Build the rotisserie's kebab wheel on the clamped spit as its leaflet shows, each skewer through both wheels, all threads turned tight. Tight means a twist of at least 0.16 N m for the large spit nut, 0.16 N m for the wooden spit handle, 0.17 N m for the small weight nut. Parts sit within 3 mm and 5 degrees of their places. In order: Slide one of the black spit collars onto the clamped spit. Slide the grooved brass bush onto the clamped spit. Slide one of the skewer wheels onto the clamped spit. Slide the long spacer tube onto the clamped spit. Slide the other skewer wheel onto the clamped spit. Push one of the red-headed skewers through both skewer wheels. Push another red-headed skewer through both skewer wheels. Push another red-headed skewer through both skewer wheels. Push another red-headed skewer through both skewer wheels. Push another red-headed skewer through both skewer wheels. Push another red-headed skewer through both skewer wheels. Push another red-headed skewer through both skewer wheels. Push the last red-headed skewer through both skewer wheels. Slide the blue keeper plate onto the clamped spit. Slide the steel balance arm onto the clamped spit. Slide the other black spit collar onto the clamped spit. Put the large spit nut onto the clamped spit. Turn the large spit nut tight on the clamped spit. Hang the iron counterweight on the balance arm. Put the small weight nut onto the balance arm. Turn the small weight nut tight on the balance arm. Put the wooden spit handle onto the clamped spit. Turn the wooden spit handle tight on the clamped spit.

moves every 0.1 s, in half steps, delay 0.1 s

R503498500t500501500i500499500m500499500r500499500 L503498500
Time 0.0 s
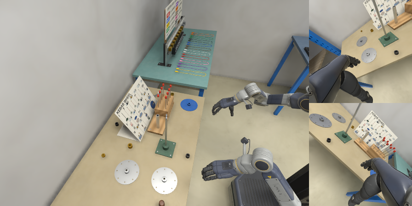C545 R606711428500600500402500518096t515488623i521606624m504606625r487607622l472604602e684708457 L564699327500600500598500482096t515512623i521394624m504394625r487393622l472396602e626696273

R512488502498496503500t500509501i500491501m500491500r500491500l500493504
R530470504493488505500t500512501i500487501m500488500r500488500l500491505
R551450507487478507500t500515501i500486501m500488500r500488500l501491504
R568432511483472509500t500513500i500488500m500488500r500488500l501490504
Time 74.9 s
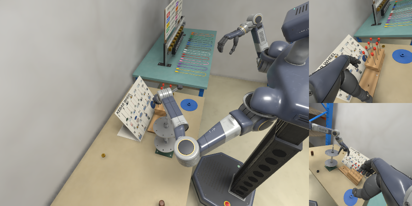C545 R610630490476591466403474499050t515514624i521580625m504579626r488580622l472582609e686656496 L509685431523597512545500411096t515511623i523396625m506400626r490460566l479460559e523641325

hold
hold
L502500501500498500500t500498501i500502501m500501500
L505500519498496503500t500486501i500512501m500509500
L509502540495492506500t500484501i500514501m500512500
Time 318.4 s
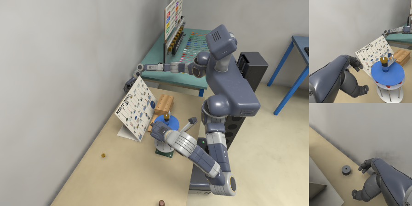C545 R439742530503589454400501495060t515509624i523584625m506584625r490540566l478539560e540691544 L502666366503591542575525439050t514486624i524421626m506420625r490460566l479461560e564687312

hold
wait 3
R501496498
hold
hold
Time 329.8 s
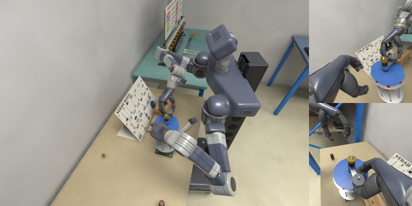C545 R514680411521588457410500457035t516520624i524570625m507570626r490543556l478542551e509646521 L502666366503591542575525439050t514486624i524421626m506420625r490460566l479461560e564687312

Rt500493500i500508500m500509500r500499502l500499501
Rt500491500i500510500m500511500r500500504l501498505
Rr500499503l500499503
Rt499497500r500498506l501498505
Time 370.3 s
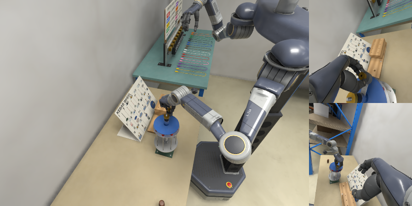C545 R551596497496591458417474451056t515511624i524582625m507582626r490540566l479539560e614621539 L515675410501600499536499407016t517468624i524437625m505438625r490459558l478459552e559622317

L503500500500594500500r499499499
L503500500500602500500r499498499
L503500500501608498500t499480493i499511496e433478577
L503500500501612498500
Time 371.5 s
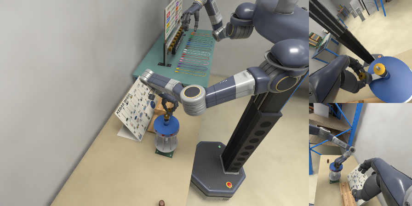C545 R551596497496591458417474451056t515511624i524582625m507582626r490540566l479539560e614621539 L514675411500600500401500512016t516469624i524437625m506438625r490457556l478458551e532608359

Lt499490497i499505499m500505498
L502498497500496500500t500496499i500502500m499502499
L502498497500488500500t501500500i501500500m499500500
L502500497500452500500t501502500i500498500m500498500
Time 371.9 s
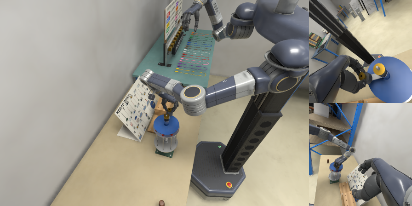C545 R551595497496591458417474451056t515511624i524582625m507582626r490540566l479539560e614621539 L514675411500600499401500511018t515470624i524437625m506437626r490457556l478458551e532608359

L502500497500414500500t501502500i500497500m500497500e522524431
L504500495502394501500t501503500i500496500m500496500
L504500495502388501500t500504500m500495500r500502504l501502503e547534399
L502498497500386500500i500498500r500501504l500501503
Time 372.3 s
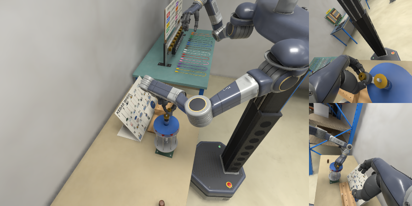C545 R551595497497591458417474451056t515511624i524582625m507582626r490540566l479539560e614621539 L514675411500600499410500457024t516473624i524434625m506434626r490457556l478458551e537613345

L502498497500388500500i499498500r500502507l500502505e562528409
L503498500502392501500r500500504l500501503
L503498500502396501500r500500504e561512431
L503498500502404501500r500500502l501500502
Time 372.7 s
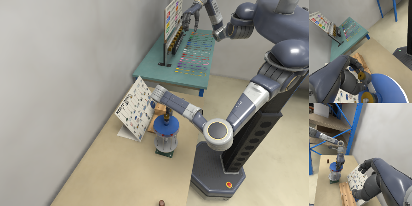C545 R551595496496591458417474451056t515511624i524582625m507582626r490540566l479539560e614621539 L514675410501600499472499404030t515476624i524431625m506430626r490459562l478460556e550620325

L504498498502412501500r500500502e551532472
L506500499502416501500r500500502
L503500500500414500500l500500502
L503498500500414500500r500501501
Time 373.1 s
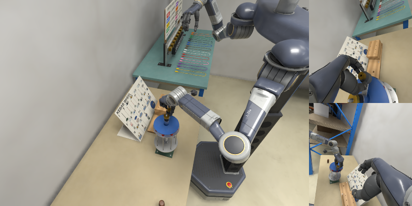C545 R551595496497591458417474451056t515511624i524582625m507582626r490540566l479539560e614621539 L515675410500600500540500408031t515476624i523430625m506430626r490459565l479460558e561625318

L502498501500408500500
L500500500499396502500
L500500500499388502500
L501500498497386500500e482556606
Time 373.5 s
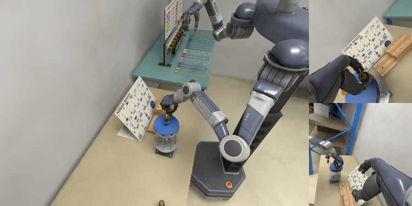C545 R551595496497591458417474451056t515511624i524582625m507582626r490540566l479539560e614621539 L515675411500600501594500466031t515476624i523430625m506430626r490460566l478461559e566642331

L504502498497412500500
L504502498497458500500
L504502495498488499500
hold
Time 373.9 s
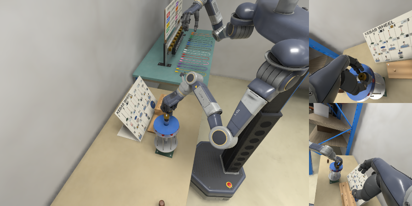C545 R551596497497591458417474451056t515511624i524582625m507582626r490540566l479539560e614621539 L515675411500600501599500516031t515476624i523430625m506430626r490460566l478461559e564647342

hold
hold
Lt500496500i500503500m501505499
Li500504500
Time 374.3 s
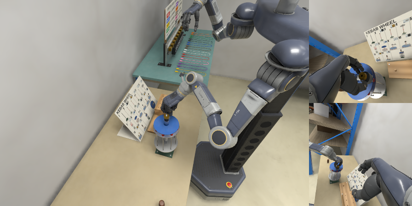C545 R551595496496591458417474451056t515511624i524582625m507582626r490540566l479539560e614621539 L515675410500600501598500517031t515476624i523430625m506430626r490460566l478461559e563647343

Lt500496500m500505500
Lt499496500i500504500m500504500
Lt499496500i500504500m500504500
Lt500496500i500504500m500500499
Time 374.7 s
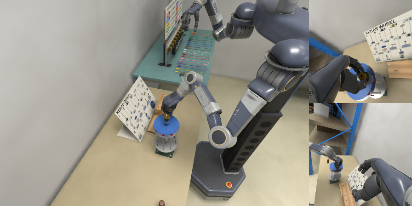C545 R551595497497591458417474451056t515511624i524582625m507582626r490540566l479539560e614621539 L515675411500600500598500517021t515471624i523435625m506436625r490460566l478461559e563647343

Lt501487496i499505498m499507497r500500499l501500499
Lt503473489i498512495m499513494r500500497l501500497
L501498498500508500500
L501498498500548500500t502479492i499512497m500512496r500500497l501500497e509484453
L501498498500590500500t502478492i499513496m500512495r500500497l500500498
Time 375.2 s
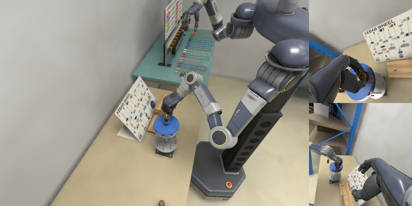C545 R551596497497591458417474451056t515511624i524582625m507582626r490540566l479539560e614621539 L515675411500600500600500502016t516468624i523436625m506437625r490460563l479460556e564645338

L502498497500610500500l500500498e513446403
L504498498503612500500i498512496r500500497l500500498
L504500498503602500500
L503500500503592500500t502476491m499513495r500499497l500499498
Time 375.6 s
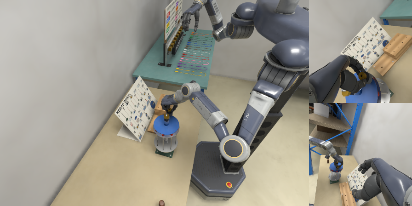C545 R551595496496591458417474451056t515511624i524582625m507582626r490540566l479539560e614621539 L515675410501600500576499435016t516468624i524437625m506438625r490460560l479460554e565636323

L503498500500586500500t502477491m499512495l500499498
L500498500500584500500r500499498
L500498500501584498500t502479492i498511496m500511495r500499498l500499498
L503498500503590500500m500511496
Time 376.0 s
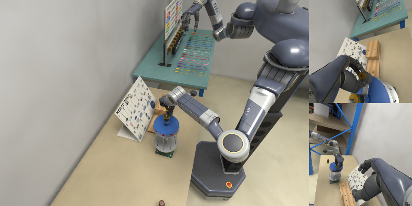C545 R551595497496591458417474451056t515511624i524582625m507582626r490540566l479539560e614621539 L514675410501600499521499402016t516468624i524437625m506438625r490459557l478459552e558622318

L503500500503598500500t501480493r500499499l500499499
L503500500500604500500t501479493r499498499
L503500500500610500500e431472583
L503500500500612500500
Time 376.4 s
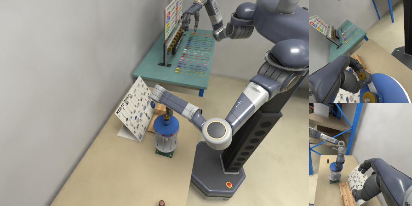C545 R551595496496591458417474451056t515511624i524582625m507582626r490540566l479539560e614621539 L514675410500600499448499414016t516469624i524437625m506438625r490457556l478458551e547619329

L503500500500612500500e442466602
L504500498500614500500
L502498497500614500500t501480493i498510497m500510496e463464601
L502498497500586500500i498509497
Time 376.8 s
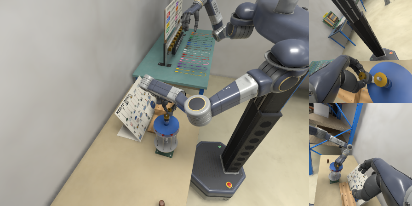C545 R551596497497591458417474451056t515511624i524582625m507582626r490540566l479539560e614621539 L514675411500600500401500483016t516469624i524437625m506438625r490457556l478458551e535612350

L502498497500542500500t501481493
Lm499509496
hold
hold
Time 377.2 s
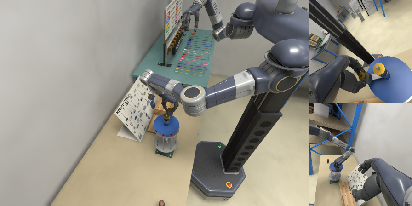C545 R551595497496591458417474451056t515511624i524582625m507582626r490540566l479539560e614621539 L515675411500600500401500513017t515469624i524437625m506438625r490457556l478458551e532609359

Lt502479493i498511497m500511495
Lt502484495i499508498m500508497
L501498498500496500500t500494498i500503499m500503499
L502498497500486500500t500501500i500499500m500499500
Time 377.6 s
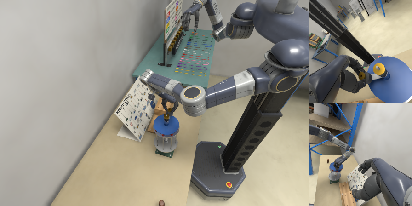C545 R551595497496591458417474451056t515511624i524582625m507582626r490540566l479539560e614621539 L514675411500600500401500512017t516469624i524437625m506438625r490457556l478458551e532609359

L502500497500452500500t500502500i500498500m500498500
L502500497499414502500t500503500i500496500m500497500e519518431
L504500495500394503500t500503500i500496500m500496500
L504500495502390501500t500504500i500496500m500495500r500502504l501502504
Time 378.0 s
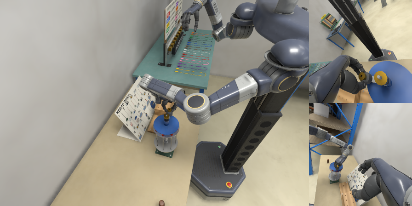C545 R551596497497591458417474451056t515511624i524582625m507582626r490540566l479539560e614621539 L514675411500600498406499467023t515472624i524433625m506435626r490457556l478458551e534612351

L502498497503388500500i500498500r500501504l500501503e557534402
L502498497502388501500r500502507l501502506
L504498498500392500500l500501503e565520419
L504498501502396501500r500500504l500500503
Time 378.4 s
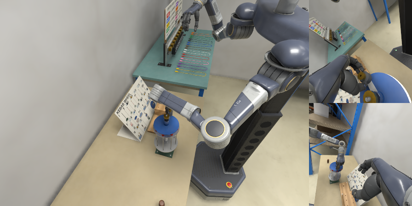C545 R551595496496591458417474451056t515511624i524582625m507582626r490540566l479539560e614621539 L514675410500600499463499407030t515476624i524431625m506430626r490459562l478460556e546619329

L503498500502404501500r500500502l500500502
L504498501503412500500r500500502e551534472
L503500500500416500500
L503500500500414500500r500500502l501500501e536544503
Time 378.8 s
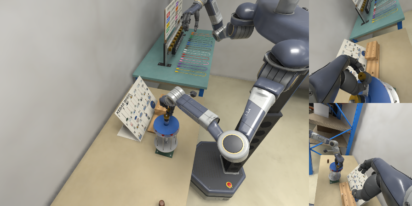C545 R551596496497591458417474451056t515511624i524582625m507582626r490540566l479539560e614621539 L515675410501600500533499405030t515476624i524431625m506430626r490459565l478461558e558623318

L503498500500414500500
L503498500500408500500l501500501
L501500498499396502500
L501500498499388502500
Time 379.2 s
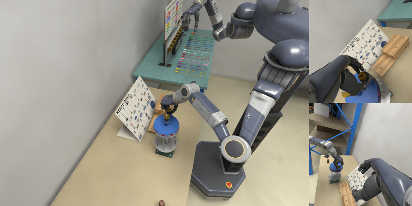C545 R551595496497591458417474451056t515511624i524582625m507582626r490540566l479539560e614621539 L515675411501600501585500447030t515476624i524431625m506430626r490459566l479461559e566635322

L501500498497386500500e480552605
L503502500497412500500
L504502498497458500500
L504502495498488499500
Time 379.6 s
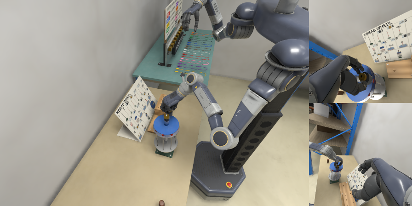C545 R551596497497591458417474451056t515511624i524582625m507582626r490540566l479539560e614621539 L515675411500600501599500515030t515476624i524431625m506430626r490459566l479461559e564647341

hold
hold
hold
L503500500t500497500i500503500m500505499
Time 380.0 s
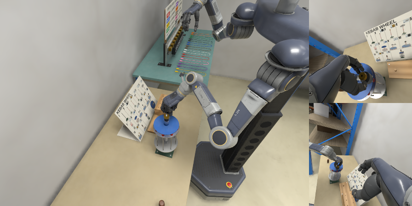C545 R551595496496591458417474451056t515511624i524582625m507582626r490540566l479539560e614621539 L515675410500600501598500517030t515476624i524431625m506430626r490459566l479461559e564647343

Lt500496500i500504500m500506499
Li500504500
Lt500496500i500504500m500504500
Li500504500m500499500
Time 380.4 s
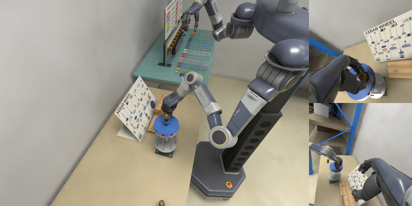C545 R551596497497591458417474451056t515511624i524582625m507582626r490540566l479539560e614621539 L515675411500600500599500517021t515471624i524435625m506436625r490459566l479461559e564647343

Lt500497500i499500500
Lt501494499i499503499m500504499r500500499
Lt502482494i498509497m500510497r500500497l500500498
L501500498500508500500i499510497
L501500498500548500500t502481493i499511497m499510496r500500497l501500497e511486455
L502498497500590500500t502479492i498512496m499511495r500500497
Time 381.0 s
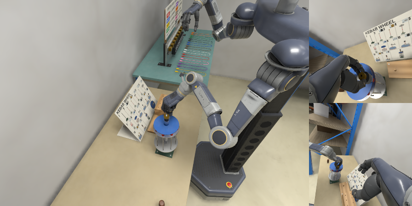C545 R551596497496591458417474451056t515511624i524582625m507582626r490540566l479539560e614621539 L515675411500600500599500515017t515469624i523436625m506437625r490459564l479461558e564647342

L502498497500610500500t502477491i498512496m499512495l501499498e513448403
L504500498500612500500t502476491i498513496m500512495r500500497l500500498
L504500498503602500500t502474489i498515495m500513494l500500498
L501498498503592500500t502471487i498516494m500514493r500499497l500500498
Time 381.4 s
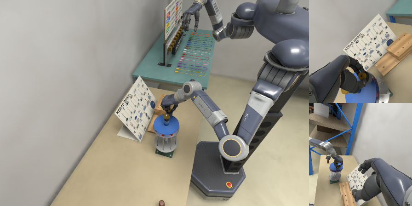C545 R551595496496591458417474451056t515511624i524582625m507582626r490540566l479539560e614621539 L515675410500600499582499443016t516468623i524436625m505438625r490459561l479460555e566636324

L501498498501586498500t502473488m500514494r500499497l500499498
L502498501501584498500t501474489i497515495l500499498
L502498501501584498500t501476490i497514495m500513494r500499498l500499498
L503498500500590500500t501477491i497513496m500512495
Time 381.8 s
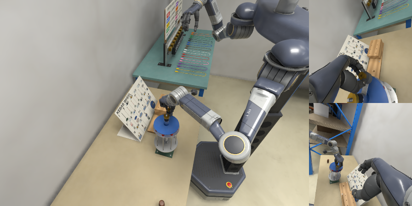C545 R551595497496591458417474451056t515511624i524582625m507582626r490540566l479539560e614621539 L515675410501600499529499404016t516468623i524437625m506438625r490459558l478459552e559623318

L503500500502598501500t500478492i498512496m500511495r500499499l500499499
L503500500503604500500t500479492r500499499
L503500500501610498500t500480493m499510496e431472583
L503500500500612500500
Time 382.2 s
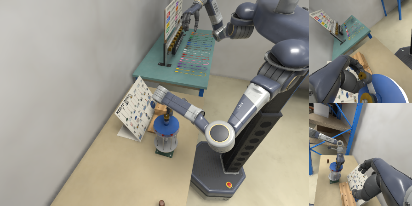C545 R551595497496591458417474451056t515511624i524582625m507582626r490540566l479539560e614621539 L515675410500600500448500414016t516468623i524437625m506437625r490458556l478458551e544618333

L503500500500612500500e440462601
L503500500500614500500
L503498500499614502500t500478492m500511495
L504498498499588502500e479474575
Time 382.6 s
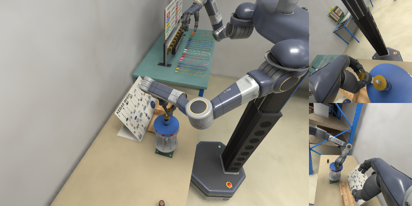C545 R551596497497591458417474451056t515511624i524582625m507582626r490540566l479539560e614621539 L514675411500600500404500473016t516468624i523437625m505438625r490457556l478458551e535612350

L502500497500542500500
L502500497
hold
hold
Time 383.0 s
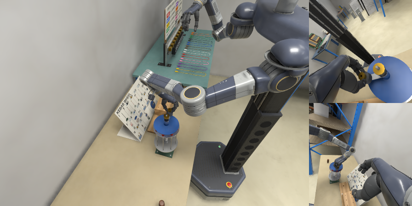C545 R551596497496591458417474451056t515511624i524582625m507582626r490540566l479539560e614621539 L514675411501600500401501512016t515468624i523437625m505438625r490457556l478458551e532609359

hold
L501498498500496500500t500483494i499509497m500508496
L502498497500488500500t500494498i500503499m500503499
L502498497502452501500t500501500i500499500m500499500
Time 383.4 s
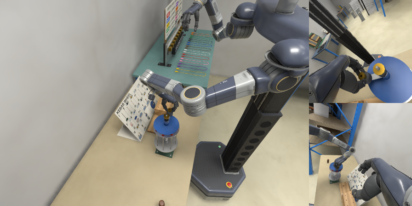C545 R551595497496591458417474451056t515511624i524582625m507582626r490540566l479539560e614621539 L514675411500600499401500511016t515468624i524437625m505438625r490457556l478458551e532609359

L502500497500414503500t500502500i500498500m500498500e521524429
L504500495500394500500t500502500i499496500m500497500
L504500495500388500500t501503500i500496500m500496500e545532402
L502498497500388500500
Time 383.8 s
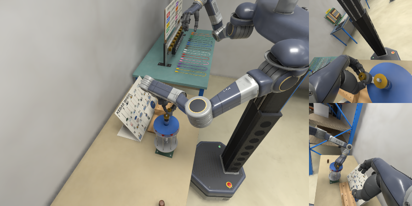C545 R551596497497591458417474451056t515511624i524582625m507582626r490540566l479539560e614621539 L514675411500600499410500457022t515472624i524434625m505435625r490457556l478458551e537614345

L502498497502388501500t500503500i500499500r500501502l500501501e565530409
L504498498502390501500i500499500m500498500l501502503
L504500498502396501500m501498500r500502506l501503504e562516432
L503500500502404501500r500501504l501501505
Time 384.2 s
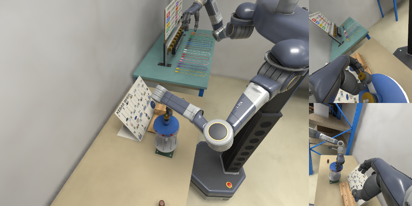C545 R551595496496591458417474451056t515511624i524582625m507582626r490540566l479539560e614621539 L515675410500600499473499404028t515475624i524432625m505432625r490458558l478459552e550620325

L503498500500410500500e552534473
L503500500501412498500r500500502l500501503
L503500500500412500500r500500502l500500502
L503498500500414500500r500500502l500500502
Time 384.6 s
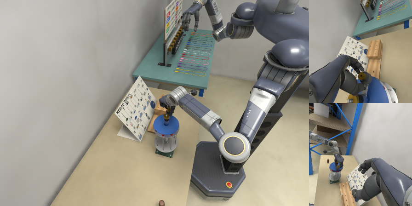C545 R551595496497591458417474451056t515511624i524582625m507582626r490540566l479539560e614621539 L515675410501600500541499409030t515475624i524431625m506430625r490459562l479461557e561627318

L503498500499406502500r500500502
L501500498499396502500r500500502
L501500498499388502500
L501502498498386499500r500500501e482552606
